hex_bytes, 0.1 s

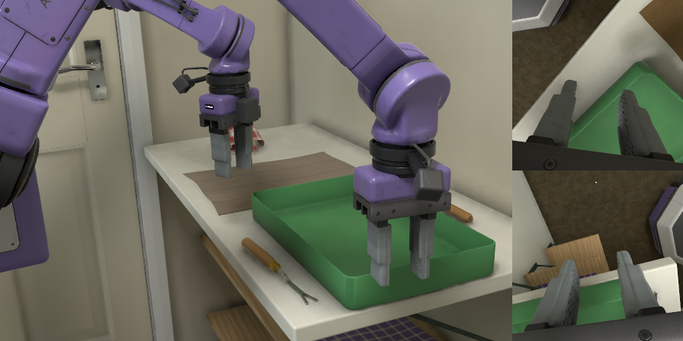R 148 335 647, 0 100 0, -97 0 -26, 39. L -52 304 975, -1 100 0, 62 0 78, 42. Base. Camera 426, -2 31 95, 100 5 0

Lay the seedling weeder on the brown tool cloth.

80380180880080080095C6C279583C8057FD928987800800800
